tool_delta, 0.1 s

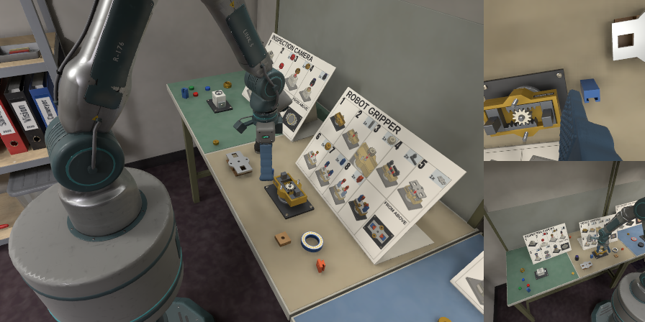R 71 583 725, 7 100 4, 5 -5 100, 87. Base. Camera 706, 0 63 77, 100 0 0

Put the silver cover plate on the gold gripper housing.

R526519499499501449500 B500500500
